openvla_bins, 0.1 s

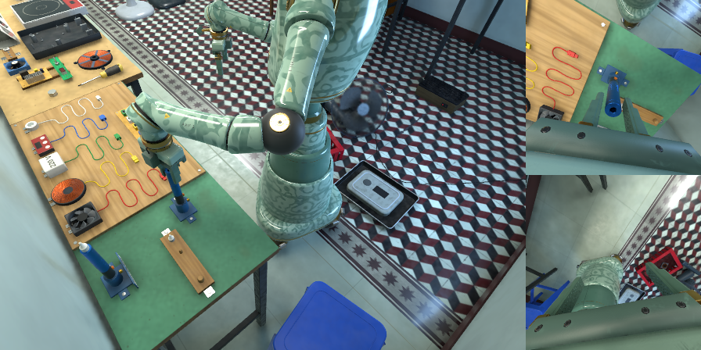R -169 -469 1343, 0 63 78, 8 -78 62, 110. L -244 0 842, 0 63 78, 80 46 -37, 34. Base. Camera 1625, 0 -63 -78

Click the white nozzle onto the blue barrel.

128 128 128 128 128 128 255 128 122 112 128 128 128 79 128 128 128
